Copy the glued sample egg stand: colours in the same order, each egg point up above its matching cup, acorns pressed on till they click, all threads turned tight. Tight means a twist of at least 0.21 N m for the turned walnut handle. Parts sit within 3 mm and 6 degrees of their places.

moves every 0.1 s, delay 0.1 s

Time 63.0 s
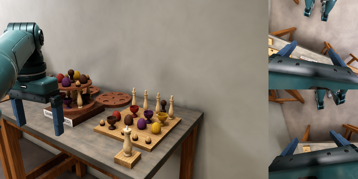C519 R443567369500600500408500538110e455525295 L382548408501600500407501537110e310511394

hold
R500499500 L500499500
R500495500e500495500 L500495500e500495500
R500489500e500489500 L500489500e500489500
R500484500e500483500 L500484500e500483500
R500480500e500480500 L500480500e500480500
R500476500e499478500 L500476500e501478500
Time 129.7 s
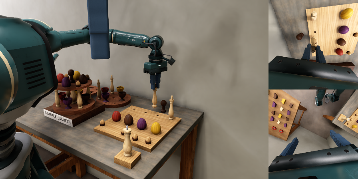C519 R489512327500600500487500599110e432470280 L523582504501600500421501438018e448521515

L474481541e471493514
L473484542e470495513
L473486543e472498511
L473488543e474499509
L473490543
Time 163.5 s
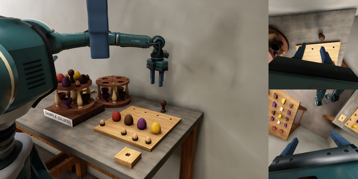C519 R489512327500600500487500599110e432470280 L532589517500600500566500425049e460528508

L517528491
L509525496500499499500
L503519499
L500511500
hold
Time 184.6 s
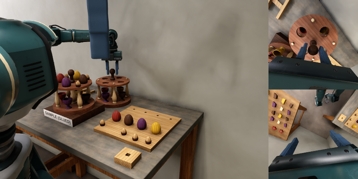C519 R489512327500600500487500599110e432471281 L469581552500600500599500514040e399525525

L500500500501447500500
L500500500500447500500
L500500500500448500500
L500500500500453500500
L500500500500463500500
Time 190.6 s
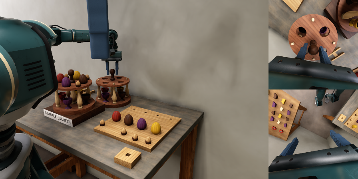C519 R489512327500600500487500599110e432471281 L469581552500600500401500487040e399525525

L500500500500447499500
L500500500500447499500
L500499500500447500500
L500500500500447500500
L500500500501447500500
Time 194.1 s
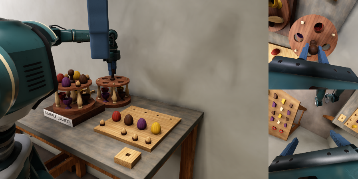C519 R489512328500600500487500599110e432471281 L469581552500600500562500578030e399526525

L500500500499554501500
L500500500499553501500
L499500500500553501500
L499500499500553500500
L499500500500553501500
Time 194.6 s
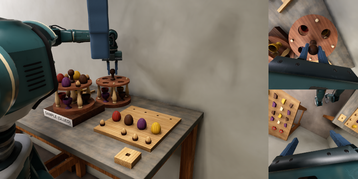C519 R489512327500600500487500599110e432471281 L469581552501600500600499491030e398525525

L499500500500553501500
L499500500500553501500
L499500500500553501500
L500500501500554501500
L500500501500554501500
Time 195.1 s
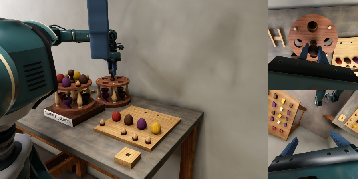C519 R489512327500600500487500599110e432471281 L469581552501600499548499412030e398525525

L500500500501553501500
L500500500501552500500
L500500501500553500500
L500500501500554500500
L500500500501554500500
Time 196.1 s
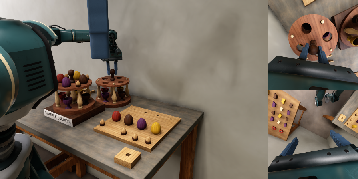C519 R489512328500600500487500599110e432471281 L469582552500600500401500488030e398526525

L500499500500555500500
L500499500500553501500
L500499500500551501500
L500499500500542500500
L500499500500531500500
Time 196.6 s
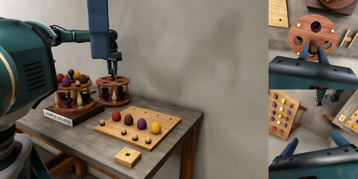C519 R490512328500600500487500599110e432471281 L469582552500600500431500573030e398525525

L500499500500517501500
hold
hold
L499499500500500500510
hold
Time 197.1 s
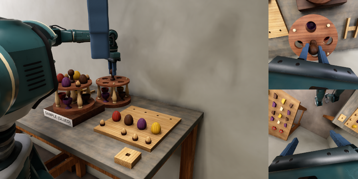C519 R489512327500600500487500599110e432471281 L469581552500600500443500582035e399525525

hold
hold
L500501500500498500500
L500500500500489500500
L500500500500477500500
L500500500501463500500
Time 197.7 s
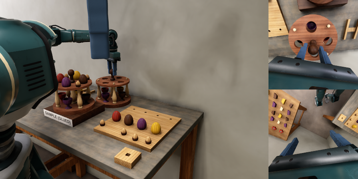C519 R489512327500600500487500599110e432471281 L469581552500600500434500575040e399525525

L500501500501452500500
L500500500500447500500
L500500500500446499500
L500500500500446500500
L500500500500446500500
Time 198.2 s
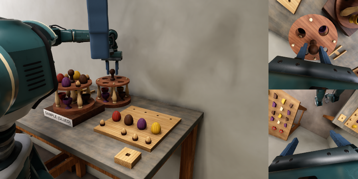C519 R489512327500600500487500599110e432471281 L469581552500600500400500494040e399525525

L501500500500446499500
L500500500501446499500
L499500500500447500500
L500500500500447500500
L500500500500446500500
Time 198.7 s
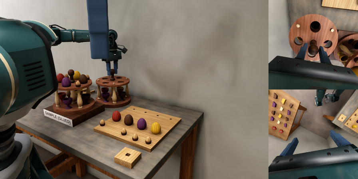C519 R489512327500600500487500599110e432471281 L468581552500600500450500413040e399525525

L500500500500445500500
Re500499500 L500500500501445500500e500504500
L500500500501446500500
L501499500501444499500
L500500499500445500500
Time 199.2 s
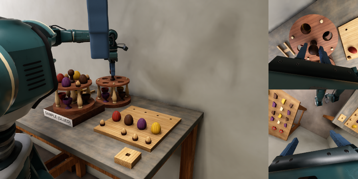C519 R489512327500600500487500599110e432470281 L469581552500600500547500411040e399526525

L500500499500446500500
L500500500500446500500
L500500500500446500500
L500500500500446500500
L500500500501446500500
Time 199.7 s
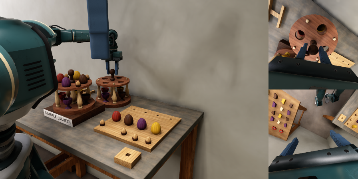C519 R489512327500600500487500599110e432471281 L469581552500600500600500491040e399525525

L500500500501446500500
L500500500500446499500
L500500500500446499500
L500500500500446500500
L500500500500448500500
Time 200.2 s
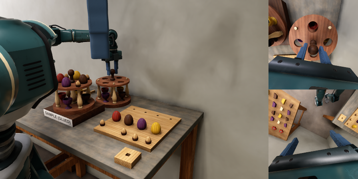C519 R489512327500600500487500599110e432471281 L469581552500600500561500580040e399525525

L500500500500457500500
L500500500500469500500
L500500500500484500500
L500500500500495500500
hold
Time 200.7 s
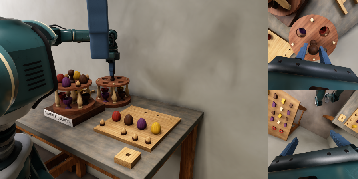C519 R489512327500600500487500599110e432471281 L469581552500600500507500600040e399525525

L500500500500500500482
hold
hold
hold
hold
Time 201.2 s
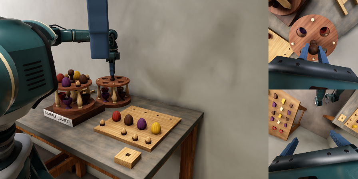C519 R489512327500600500487500599110e432471281 L469581552500600500507500600030e399525525

L500502500500500500491
L500503500500502500500
L500504500500511500500
L500504500500522500500
L500504501500537501500
L500504501500548501500
L500504500500552501500
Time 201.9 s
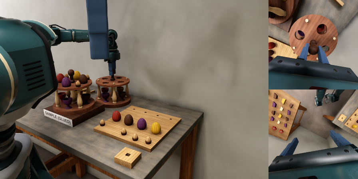C519 R489512327500600500487500599110e432471281 L469581552500600500546500589030e399525525

Re501500500 L499504500500553500500e499503500
L499504501500554500500
L500504501500554501500
L500504500500554501500
L500504500500554501500
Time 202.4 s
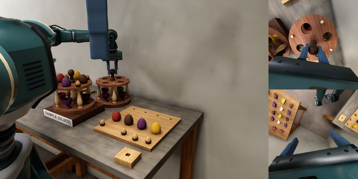C519 R489512327500600500487500599110e432471281 L469581552500600500599500512030e399525525

L499504500499554501500
L499504500499553501500
L499504501500553501500
L500503501500554501500
L500503500500554501500
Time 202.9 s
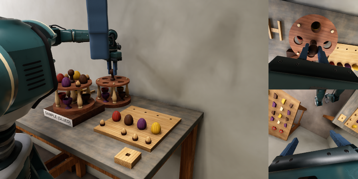C519 R489512327500600500487500599110e432471281 L469581552501600500565500424030e399525525

L500503500500554501500
L499503500500554501500
L499503501500553501500
L500503501500553501500
L500503501500554500500
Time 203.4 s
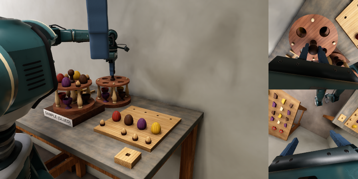C519 R489512327500600500487500599110e432471281 L469581552500600500474500404030e399525525

L500503500500554500500
L500503500500554501500e500503501
L500503500500554501500
L500503500500552500500
L500503500500543500500
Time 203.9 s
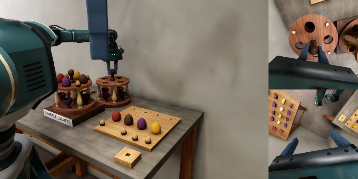C519 R489512327500600500487500599110e432471281 L469581552500600500405500468030e398525525

L500503500500532501500
L500503500500519501500
hold
hold
L500502500499507500500
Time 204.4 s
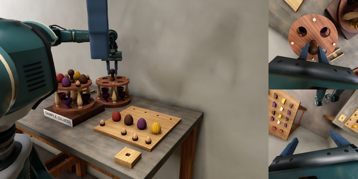C519 R489512327500600500487500599110e432471281 L469582552500600501400500504030e399525525

L500503500499511500500
L500502500500512500500
L500502500500511501500
hold
L500502500500504500500
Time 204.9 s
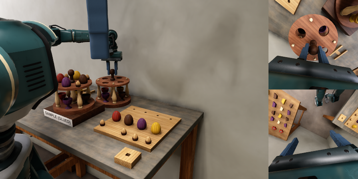C519 R489512327500600500487500599110e432471281 L469582552500600500402500519030e399525525

hold
hold
L500502500500501500514
hold
hold
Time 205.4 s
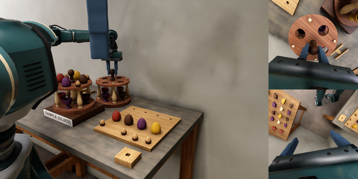C519 R489512327500600500487500599110e432471281 L469582552500600500402500520037e399525525

hold
hold
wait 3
L500501500
hold
hold
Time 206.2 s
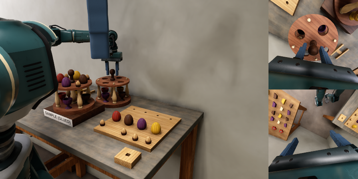C519 R489512327500600500487500599110e432471281 L469582552500600500402500521044e399525525

hold
L500489500
L500475500
L500461500
L499457496
L495474480500498500500
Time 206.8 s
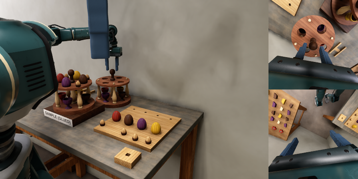C519 R489512327500600500487500599110e432471281 L468570552500600500402500521044e399525525

L492498463500496500500
L492517454500493500500
L494527452500491500497
L497532452499489501500
L500532452499489500495
